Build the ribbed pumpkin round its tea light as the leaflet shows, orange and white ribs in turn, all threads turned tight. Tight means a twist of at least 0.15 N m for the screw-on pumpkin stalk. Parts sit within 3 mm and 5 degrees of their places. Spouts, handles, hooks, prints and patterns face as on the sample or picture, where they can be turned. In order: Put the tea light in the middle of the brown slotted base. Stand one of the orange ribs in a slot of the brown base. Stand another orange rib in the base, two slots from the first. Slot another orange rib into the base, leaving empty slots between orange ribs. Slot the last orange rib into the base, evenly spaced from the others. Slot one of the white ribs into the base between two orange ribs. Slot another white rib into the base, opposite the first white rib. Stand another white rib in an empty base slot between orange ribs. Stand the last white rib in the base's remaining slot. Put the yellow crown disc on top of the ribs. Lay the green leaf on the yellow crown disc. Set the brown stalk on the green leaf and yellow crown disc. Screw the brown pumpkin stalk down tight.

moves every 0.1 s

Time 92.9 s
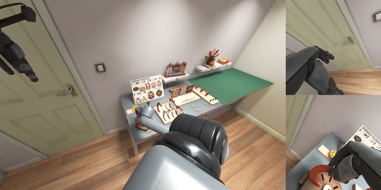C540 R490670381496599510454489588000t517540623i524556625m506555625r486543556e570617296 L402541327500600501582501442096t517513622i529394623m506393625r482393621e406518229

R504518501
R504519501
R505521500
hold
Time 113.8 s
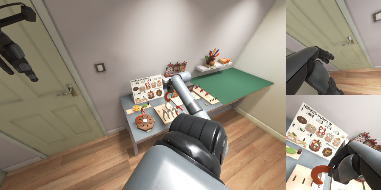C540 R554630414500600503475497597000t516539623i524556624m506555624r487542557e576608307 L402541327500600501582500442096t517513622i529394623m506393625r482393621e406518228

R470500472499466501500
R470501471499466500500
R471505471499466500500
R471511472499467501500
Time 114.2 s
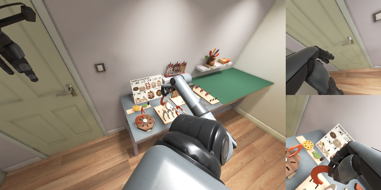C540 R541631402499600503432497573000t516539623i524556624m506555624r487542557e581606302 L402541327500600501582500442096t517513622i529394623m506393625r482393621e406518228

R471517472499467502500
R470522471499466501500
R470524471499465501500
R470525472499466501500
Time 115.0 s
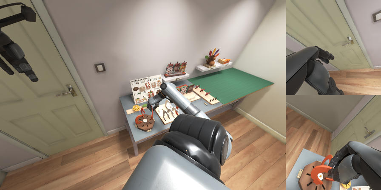C540 R516650377496600499402496481000t516539623i524556624m506555624r487542557e579606305 L402541327500600501582501442096t517513622i529394623m506393625r482393621e406518227

R477526478499473501500
R484529485499481500500
R491526492500489500500
R497519496
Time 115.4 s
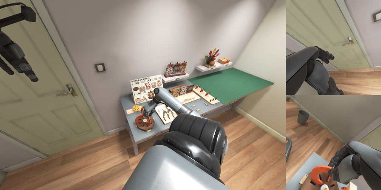C540 R510661371496600498410495457000t516539623i524556624m506555624r487542557e575607309 L402541327500600501582501442096t517513622i529394623m506393625r482393621e406518227

R500511499t507535481i498480490r500501499
R501504500500500500500
hold
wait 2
R499501499500500499500
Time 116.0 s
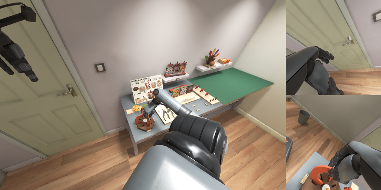C540 R510663371496600498410495457000t517539623i524555624m506555624r486543556e574608309 L402541327500600501582501442096t517513622i529394623m506393625r482393621e406518227

R498502499501500498500
R498503499
R499504499
R500504499
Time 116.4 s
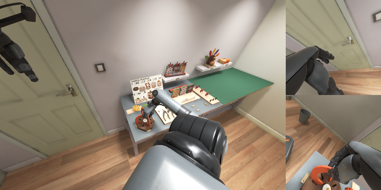C540 R510665371498600498410497457000t517539623i524555624m506555624r486543556e574608309 L402541327500600501582501442096t517513622i529394623m506393625r482393621e406518228

R500505500
R500505500
R500506500
R501509500
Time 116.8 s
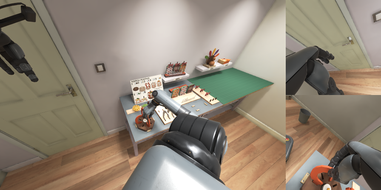C540 R510666371497600499410497457000t517539623i524555624m506555624r486543556e574609310 L402541327500600501582501442096t517513622i529394623m506393625r482393621e406518228

R501510500
R501512500
R501514501t506536480i499482492
R500514502
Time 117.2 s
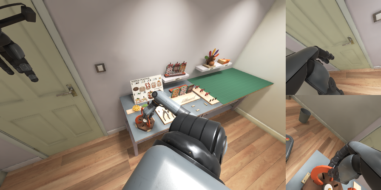C540 R510668371497600499410497457000t517539623i524555624m506555624r486543556e573609310 L402541327500600501582501442096t517513622i529394623m506393625r482393621e406518228

R500510501
R501509500
R501509499
R501510500
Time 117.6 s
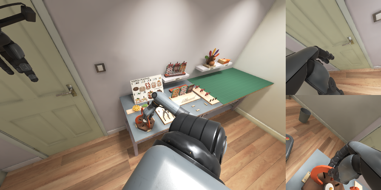C540 R510670371497600499410497457000t517540623i524556624m506555624r486543556e573610310 L402541327500600501582501442096t517513622i529394623m506393625r482393621e406518228

R501511500
R501511500
hold
R502509500
R502507500
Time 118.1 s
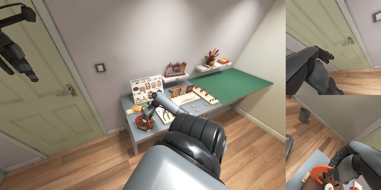C540 R509670372497600499410497457000t516540623i524556624m506555624r486543556e572610310 L402541327500600501582501442096t517513622i529394623m506393625r482393621e406518228

R501505500
R501502500
hold
R501502500
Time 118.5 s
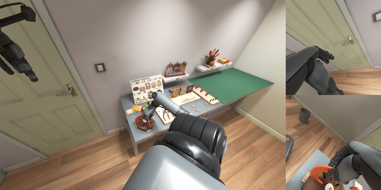C540 R510670371497600499410497457000t517540623i524556624m506555624r486543556e573609309 L402541327500600501582501442096t517513622i529394623m506393625r482393621e406518228

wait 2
R501501500t504524489i499487495m500488494
R501500500t501506498i500497499m500497499
Rt500499500i500501500m500501500
R500499500t500499500i500501500m500501500
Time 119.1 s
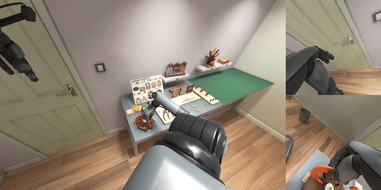C540 R510670371498600498410497457002t517538623i524557625m506556625r486543556e573609309 L402541327500600501582501442096t517513622i529394623m506393625r482393621e406518227

Rt500499500i500502500m500502500
Rt500498500i500502500m500502500
Rt500495500i500505500m500505500r500499503
Ri500504500r500499505
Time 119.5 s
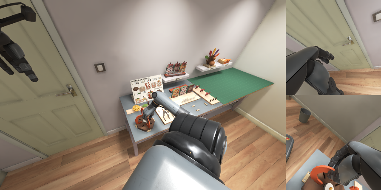C540 R510670371498600498410497457008t517535623i525560625m506559625r486543557e573609309 L402541327500600501582501442096t517513622i529394623m506393625r482393621e406518227

Ri500502500r500499505
Rr500499505
Rr500499505e492510494
Rr500499504e483519489
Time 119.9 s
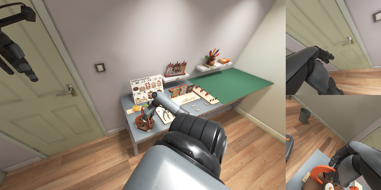C540 R510669371497600499410497457014t516532623i525562625m506562625r487541564e572611308 L402541327500600501582501442096t517513622i529394623m506393625r482393621e406518227

R500500499r500499503e477522488
R500500499e475521488
R500501499500500499500r500500501e476518490
Re485510495
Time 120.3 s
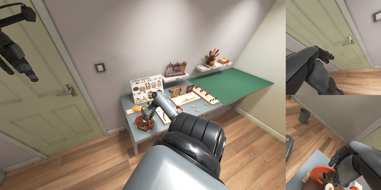C540 R510670371497600499410497457014t517532623i525562625m506562625r487540567e562620303 L402541327500600501582501442096t517513622i529394623m506393625r482393621e406518228

hold
hold
R500499500
R500494500
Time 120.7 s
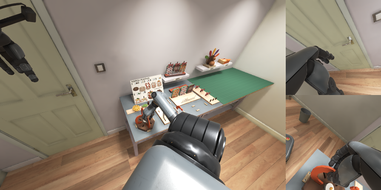C540 R510670371498600499410498457014t517532623i525562625m506562625r487540567e560621303 L402541327500600501582501442096t517513622i529394623m506393625r482393621e406518227

R501488500500501500500t500497501i500503500m500503500
R505483502500506500500
R511481505500513500500t500497500
R518486507500521500500
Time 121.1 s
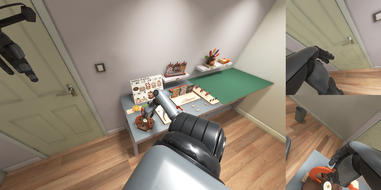C540 R512663372498600499406498465019t516529624i525565625m506565625r487540567e562620301 L402541327500600501582500442096t517513622i529394623m506393625r482393621e406518227

R524493510500528500500
R527497512500532500500
R528498513500534500500
R528499512500534499500e495507477
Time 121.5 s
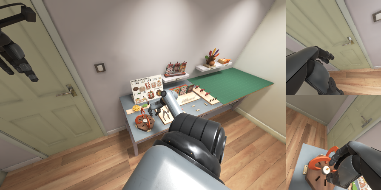C540 R521661376498600499400498504020t516528623i525565625m506565625r487540567e564622292 L402541327500600501582500442096t517513622i529394623m506393625r482393621e406518228

R528499513500535499500
R528499513500534500500
R529499512501534499500
R528498512501534499500e500501484
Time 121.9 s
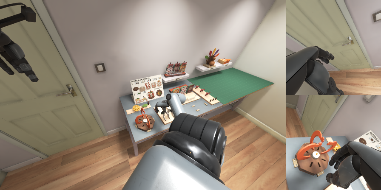C540 R535660383498600500419498558020t516528623i525565625m506565625r487540567e561624284 L402541327500600501582500442096t517513622i529394623m506393625r482393621e406518228

R528498513500534499500e508497487
R527499513500533499500e508496490
R527499513501533499500e506497492
R526501512501533500500e504498495
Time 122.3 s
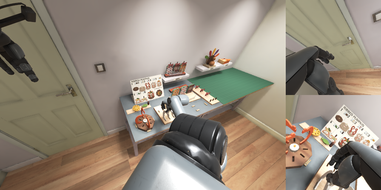C540 R547660389499600501457499590020t516528623i525565625m506565625r487540567e563623280 L402541327500600501582501442096t517513622i529394623m506393625r482393621e406518228

R527502512500534500500e498502500
R527503513500534499500e494503505
R527503513500535499500e491504509
R527503514500535500500e485506514
